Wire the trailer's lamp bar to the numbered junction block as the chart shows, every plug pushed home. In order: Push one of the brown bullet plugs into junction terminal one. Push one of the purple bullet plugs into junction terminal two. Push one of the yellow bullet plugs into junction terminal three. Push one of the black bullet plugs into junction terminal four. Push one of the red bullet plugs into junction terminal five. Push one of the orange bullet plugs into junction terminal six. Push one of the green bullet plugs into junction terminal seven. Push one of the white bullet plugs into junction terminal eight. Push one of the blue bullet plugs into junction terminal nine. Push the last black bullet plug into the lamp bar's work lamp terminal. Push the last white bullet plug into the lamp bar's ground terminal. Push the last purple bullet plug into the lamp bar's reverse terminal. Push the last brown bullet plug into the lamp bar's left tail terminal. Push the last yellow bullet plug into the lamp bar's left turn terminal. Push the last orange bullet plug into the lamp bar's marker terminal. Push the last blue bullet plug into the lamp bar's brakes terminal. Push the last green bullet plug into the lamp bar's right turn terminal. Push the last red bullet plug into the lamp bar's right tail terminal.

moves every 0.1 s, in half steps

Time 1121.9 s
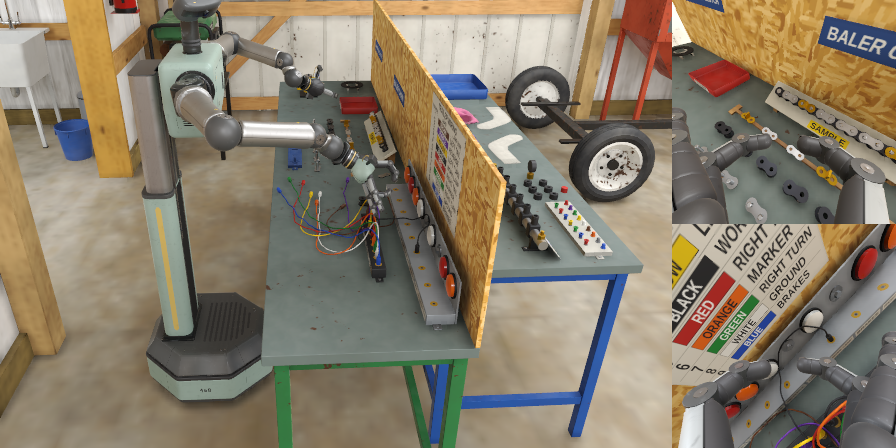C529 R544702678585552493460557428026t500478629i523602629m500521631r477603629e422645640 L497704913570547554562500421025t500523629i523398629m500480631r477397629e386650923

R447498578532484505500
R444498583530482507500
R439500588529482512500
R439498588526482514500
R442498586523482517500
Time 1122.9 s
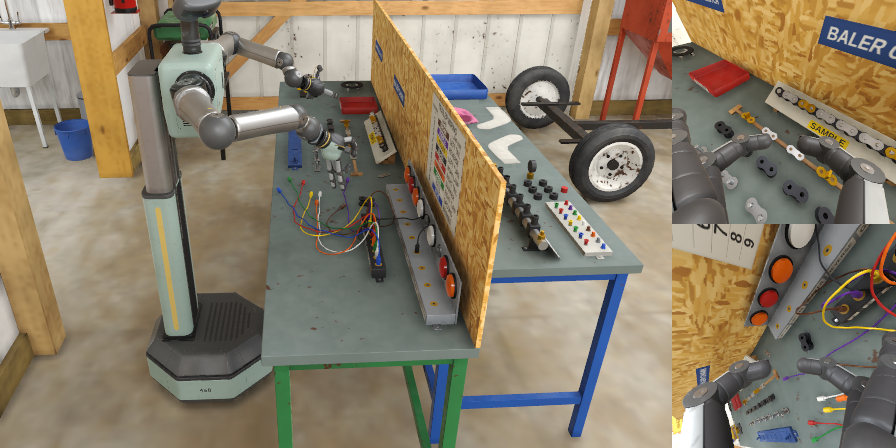C529 R513702727560566544459573446026t500478629i523602629m500521631r477603629e419643639 L497705913570547554562500421025t500523629i523398629m500480631r477397629e386650923

R441498590511482528500
R441496590509482529500
R441496590506480527500
R443498588503482528500
R445498589499482529500e573472555
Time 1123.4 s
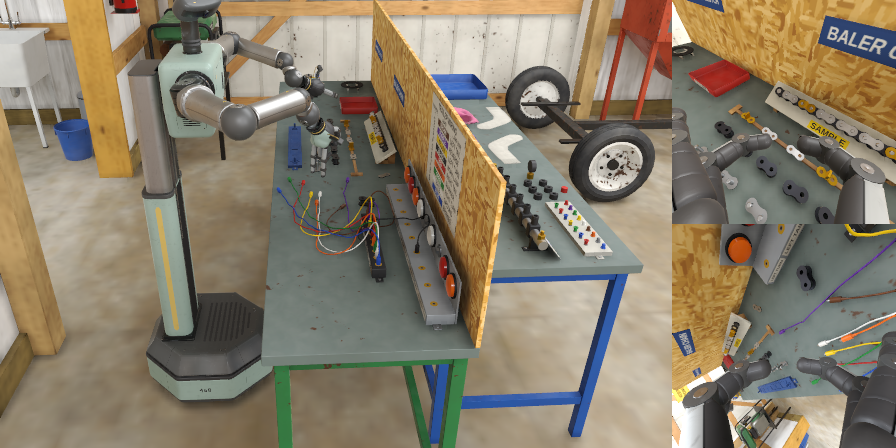C529 R496702752532576556449564442026t500478629i523602629m500521631r477603629e432640646 L497704913570547554562500421025t500523629i523398629m500480631r477397629e386650923

R445498589497482530500e574470563
R449510580495488532500e572480569
R456526568491494533500e567488568
R467540551489500533500
R481548531487508534500
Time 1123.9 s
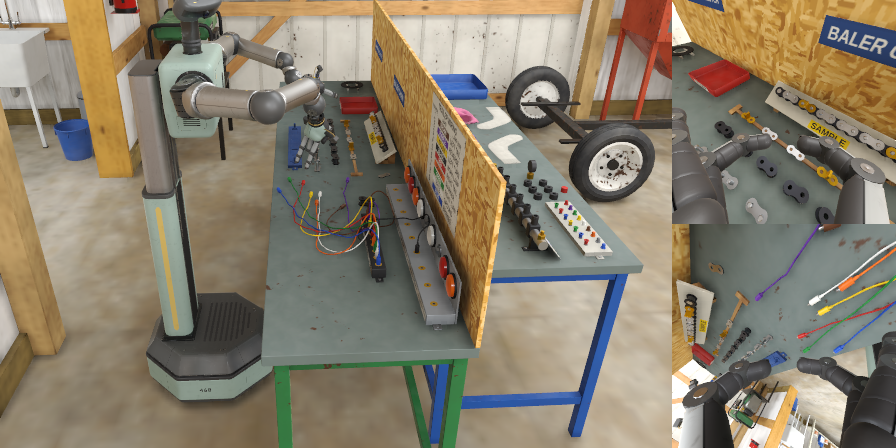C529 R485709771503586551437541435026t500478629i523602629m500521631r477603629e451635664 L497705913570547554562500421025t500523629i523398629m500480631r477397629e386650923

R490552517485512532500
R494550508485514530500
R495548503484518528500
R496550501486520528500
R498554500486520528500
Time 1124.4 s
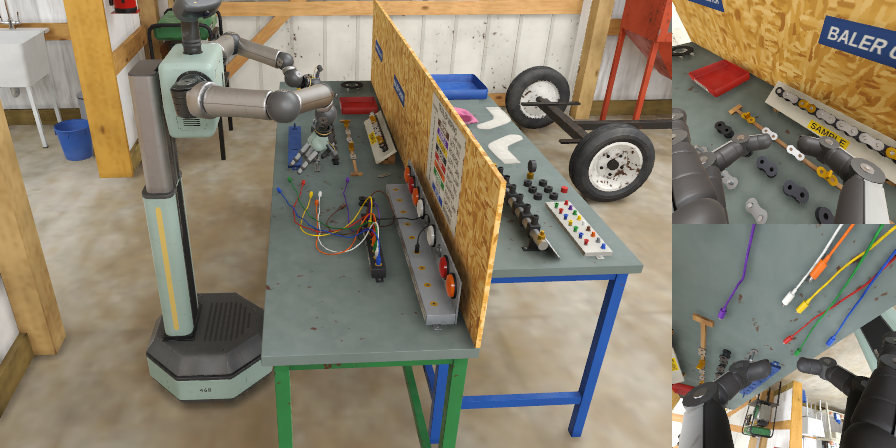C529 R483723773484590540419511442026t500478629i523602629m500521631r477603629e461639678 L497705913570547554562500421025t500523629i523398629m500480631r477397629e386650923

R498560500488520527500
R500570498490520527500
R499578496493516524500
R499570496497510515500
R497556497501506506500e505530513
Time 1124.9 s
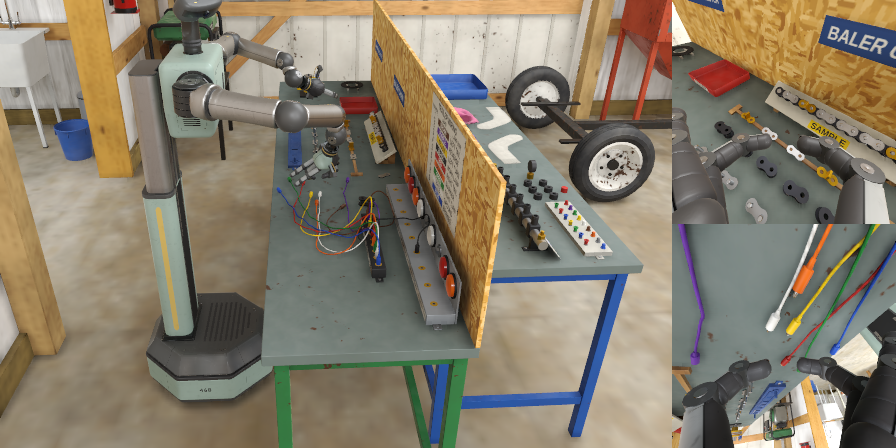C529 R484742773471588537412490454026t500478629i523602629m500521631r477603629e465650687 L498705913570547554562500421025t500523629i523398629m500480631r477397629e386650923

R498530499502502501500
hold
R498498499
hold
hold
hold
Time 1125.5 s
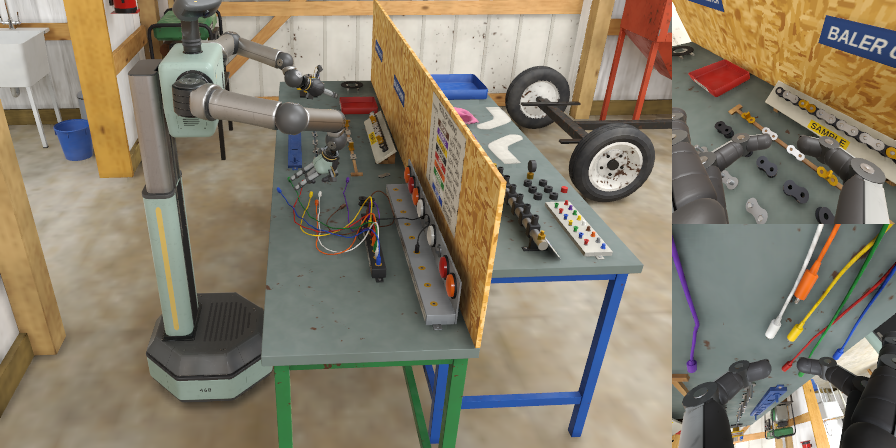C529 R483745773471588538412490454026t500478629i523602629m500521631r477603629e466652688 L497705913570547554562500421025t500523629i523398629m500480631r477397629e386650923

R501520498
R503542497
R501550498
R500550498
R498540499
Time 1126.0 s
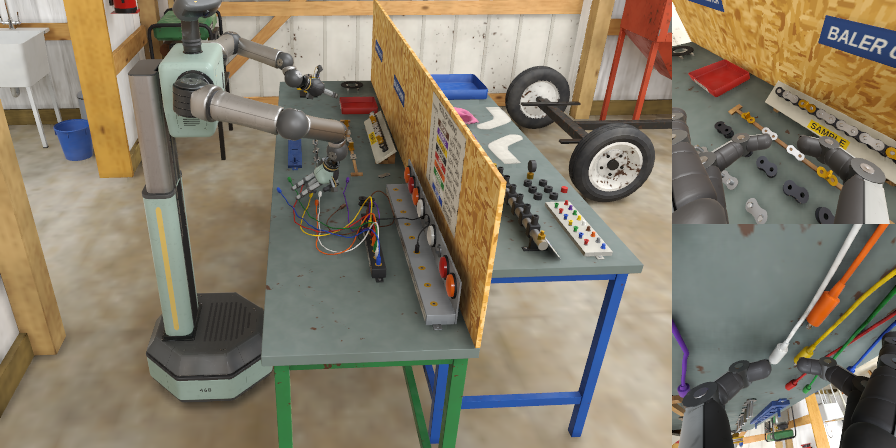C529 R484756773470588538412490454026t500478629i523602629m500521631r477603629e466657690 L498705913570547554562500421025t500523629i523398629m500480631r477397629e386650923

R498530499
hold
R497502497
hold
hold
R498500500t500503500m500496500
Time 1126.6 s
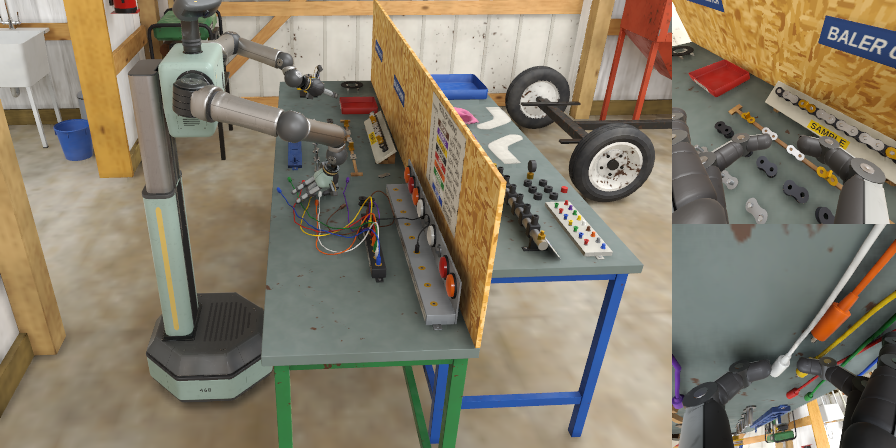C529 R484759773471588538412490454026t500478629i523602629m500521631r477603629e466660691 L497705913570547554562500421025t500523629i523398629m500480631r477397629e386650923

Rt500505500m500495500
R496500501m500495500
R496502501m500495500
Rt500503501m500495500
R496500499t500502501m500495500
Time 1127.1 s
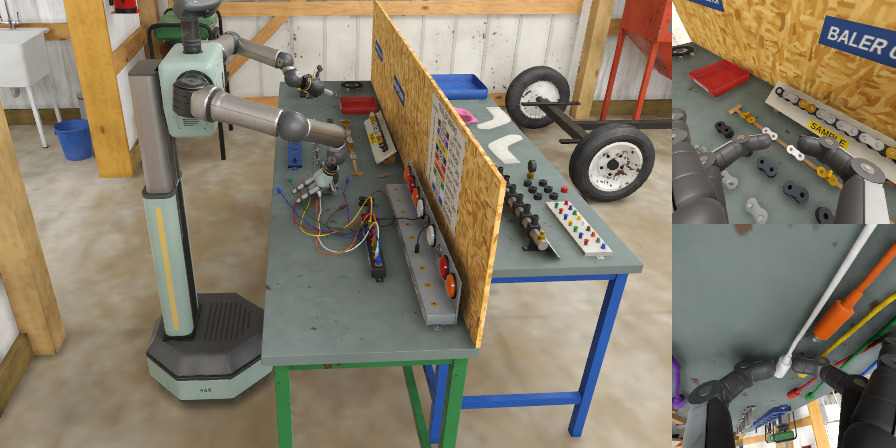C529 R484759774471588538411490455014t500483628i523602629m500514631r477603629e466660692 L497705913570547554562500421025t500523629i523398629m500480631r477397629e386650923

Rt500503501m500495500
Rt500499500m500499499
R498498499t500508495i500497503m500486491r500498502
R498492499t500516489i500494505m500474479r500495504
R498484499t500519486m500472477r500494505
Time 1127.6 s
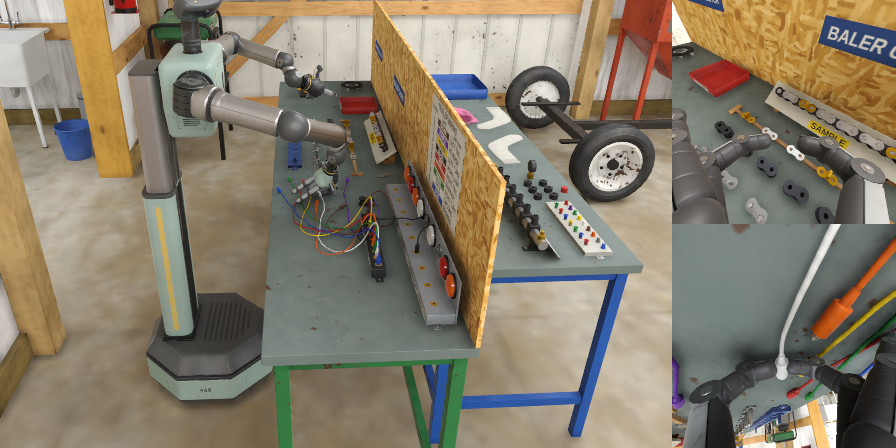C529 R484759774471588538412490454008t500484629i523600631m500510629r477601631e466660692 L497705913570547554562500421025t500523629i523398629m500480631r477397629e386650923

R498476499t500516489i500494505m500477484r500494505
R498468499t500514492i500494505m500480488r500494505
R498460499t500511494i500493505m500484492r500494505
R500452498i500493505m500484491r500493505
R498452499t500511493
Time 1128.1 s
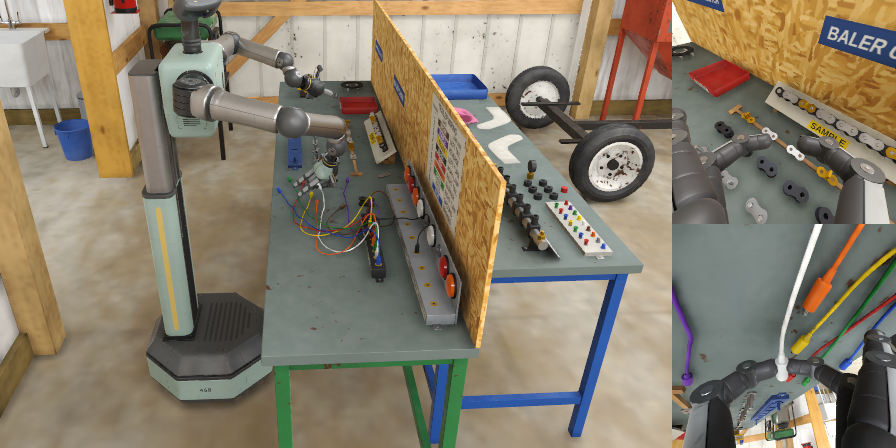C529 R484750774471588538411490454007t500485629i523590639m500510630r477592638e466655689 L497705913570547554562500421025t500523629i523398629m500480631r477397629e386650923

R498468499i500495503m500484490
Ri500497502r500497502
hold
Ri500498501
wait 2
Ri500498501
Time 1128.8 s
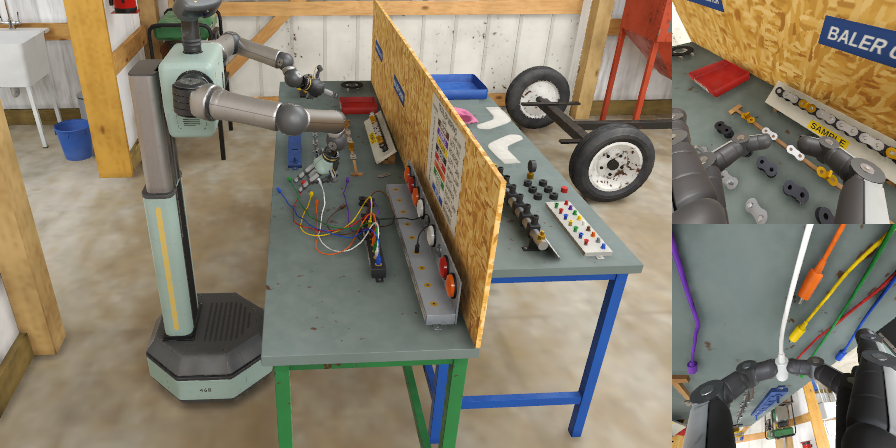C529 R484746774471588538412490454007t500485629i523585642m500510630r477587641e466653688 L497705913570547554562500421025t500523629i523398629m500480631r477397629e386650923

R498506499
R498524499
R497540497
R499546496
R500542498
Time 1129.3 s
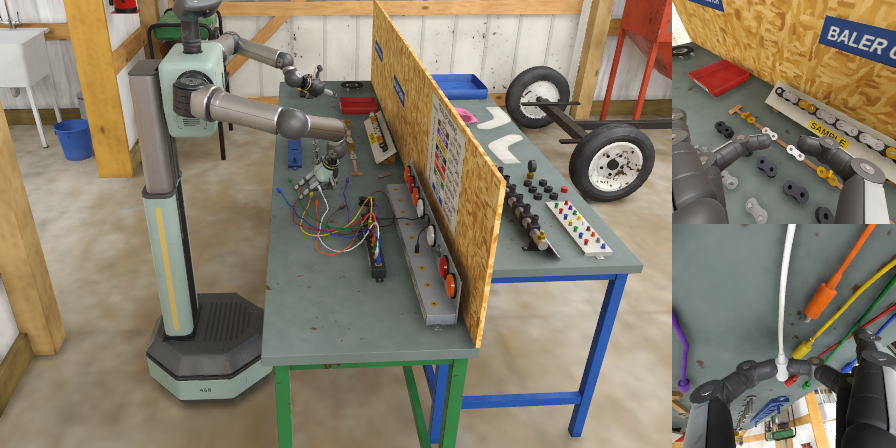C529 R484755774470588538412490454007t500485629i523583643m500510630r477587641e466657690 L497705913570547554562500421025t500523629i523398629m500480631r477397629e386650923

R498534499
R498524499t500512493i500498501m500482488
Rt500514492i500497501m500479486
Rt500517490m500475482
Rt500519487i500495503m500472478
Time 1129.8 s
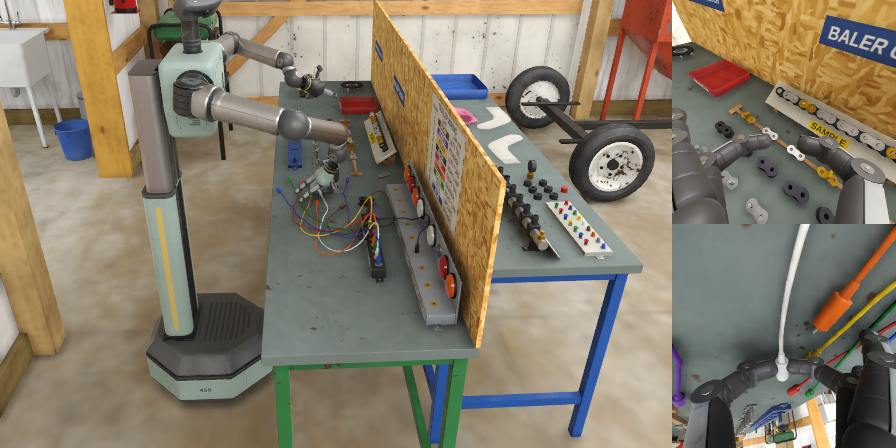C529 R484758774469588537412488454007t500485629i523587640m500510630r477587641e467660693 L497705914570547554562500421025t500523629i523398629m500480631r477397629e386650923

Rt500521485i500493504m500470474
Rt500523482m500467470
Rt500524481i500494503m500466468
Rt500523483i500495503m500467471r500501499
Rt500514490i500503498m500479483r500506496
Rt500500498i500509494m500499496r500511492
Rt500492501i500509494m500510500r500512491
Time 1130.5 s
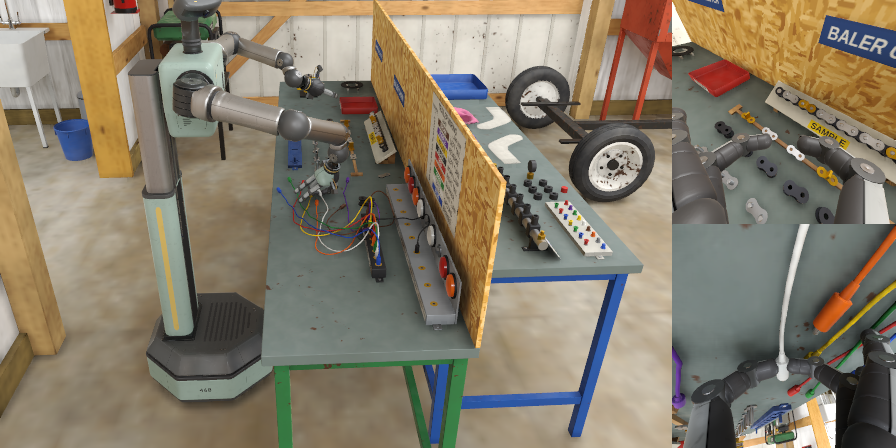C529 R484758774469588536412488455007t500485629i523590638m500510630r477592638e467660693 L497705913570547554562500421025t500523629i523398629m500480631r477397629e386650923

Rt500491501i500513489m500512500r500509493
Rt500491501i500512490m500512501r500507494
Rt500495500i500511491m500505500
Rt500496500i500503497m500501500
Ri500498502m500499500
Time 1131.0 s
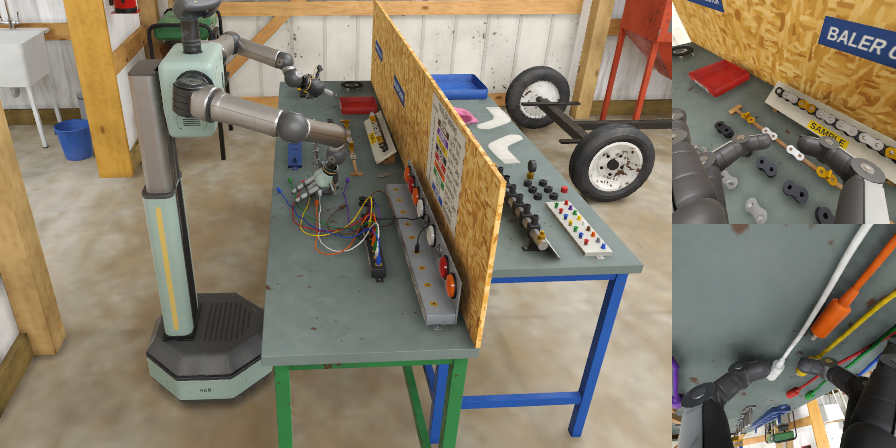C529 R484759773471588538412490455027t500477629i523606626m500522630r477602630e466660692 L497704913570547554562500421025t500523629i523398629m500480631r477397629e386650923

Rt500499500
Rt500501500m500499500
hold
R497492497
R497474497t500501500
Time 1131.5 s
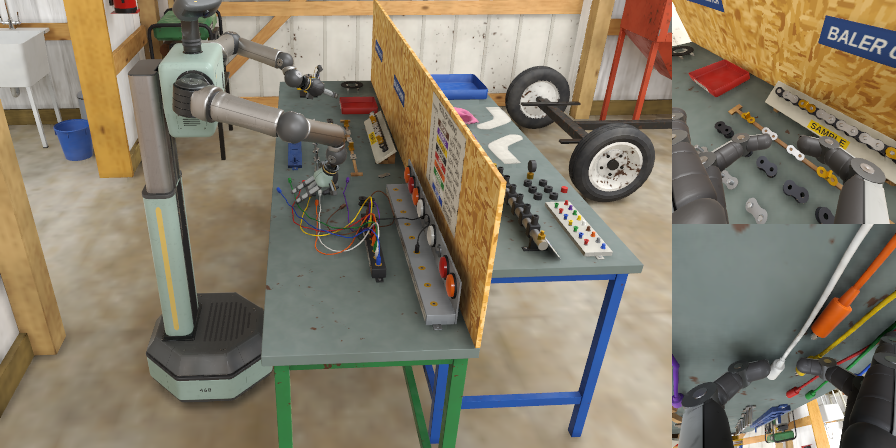C529 R484758774471588538412490454026t500477629i523603629m500521630r477602630e466660691 L497705913570547554562500421025t500523629i523398629m500480631r477397629e386650923

R499456496e503470493
R501448496
R501448496
R500454498
R497468497
